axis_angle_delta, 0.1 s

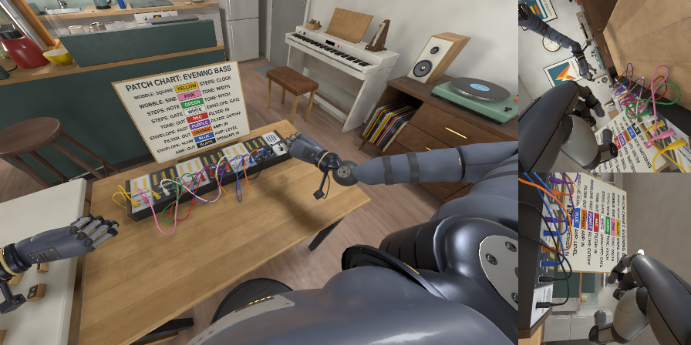R 516 -321 176, 89 -24 -39, 40 84 38, 27, tips 16 17 107, 16 76 108, 6 43 75, -10 40 66, -22 39 59. L 444 266 178, 81 -45 -37, 49 87 0, 10, tips 18 -29 107, 17 -65 108, 7 -43 74, -10 -40 66, -21 -39 59. Base. Camera 120 -29 603, 58 -24 -78, -38 -93 0

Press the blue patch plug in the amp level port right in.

right position: 2.6 2.6 -0.6; rotation: 0.32 0.59 -0.74 9.5; gripper: 2.8; thumb: 0.0 0.1 0.0; index: 0.0 0.0 0.0; middle: 0.0 0.0 -0.1; ring: 0.0 0.0 0.0; little: 0.1 0.0 0.0
left position: 0.0 0.0 0.0; gripper: 1.0; thumb: 0.0 0.0 0.0; index: 0.0 0.0 0.0; middle: 0.0 0.0 0.0; ring: 0.0 0.0 0.0; little: 0.1 0.0 0.0
base: 0.0 0.0 0.0
